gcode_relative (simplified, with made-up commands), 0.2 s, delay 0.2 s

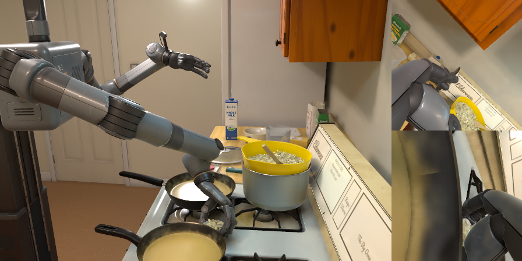R 570 -167 943, -24 -51 -82, 91 -41 -1, 55, tips 16 10 123, 27 82 125, 6 83 124, -15 77 121. L 502 308 1374, 36 -90 -24, -89 -41 19, 96, tips 17 13 122, 29 -106 123, 6 -107 125, -18 -107 121. Base. Camera 568 -1065 1507, -5 96 -28, 100 4 -3

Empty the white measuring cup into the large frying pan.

T1 G91 G1 X0.1 Y0.0 Z9.7 A0.0 B0.0 C0.0 S40.5
